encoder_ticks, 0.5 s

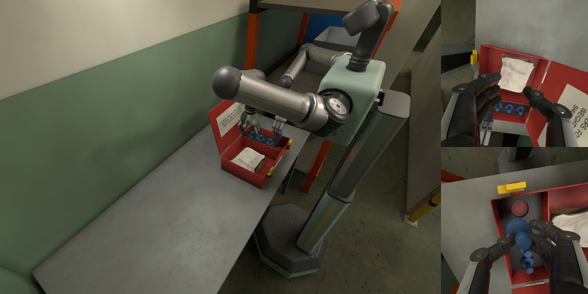R joints 86 43 -114 133 -68 -18 91, 320 -163 180, -4 6 -100, 7 100 6, 13, tips 0 -4 142, 23 34 146, 0 27 147, -23 34 146. L joints 115 35 -116 132 -69 8 12, 395 147 320, 0 0 -100, 99 14 0, 39, tips 0 24 145, 23 -31 147, 0 -33 146, -23 -30 146. Torso joints 897. Base. Camera 33 907 1016, 42 -59 -69, -82 -57 -1
3024,2534,754,3564,1270,1842,3082,13,0,-4,142,23,34,146,0,27,147,-23,34,146,3358,2446,734,3546,1266,2139,2182,39,0,24,145,23,-31,147,0,-33,146,-23,-30,146,897,0,0,2048

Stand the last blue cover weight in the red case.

2987,2507,761,3598,1262,1786,3342,0,0,5,138,23,34,146,0,13,143,-23,33,146,3358,2446,734,3546,1266,2139,2183,39,0,24,145,23,-31,147,0,-32,146,-23,-30,146,897,0,0,2048
